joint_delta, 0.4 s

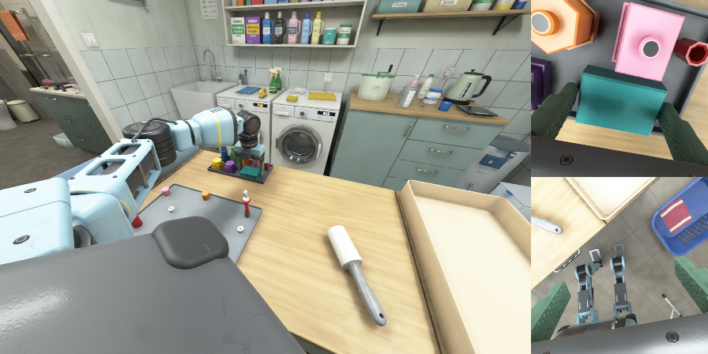R joints 143 42 -73 109 -58 114 -103, 388 -191 343, 0 0 -100, 0 -100 0, 110. L joints 111 64 -89 67 89 -84 29, 545 553 30, 0 0 -100, 45 -90 0, 85. Torso joints 396. Base. Head 47 38. Camera 176 63 473, 53 58 -62, 73 -68 0

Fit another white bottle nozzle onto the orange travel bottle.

L504504502507498494503504 B500500500
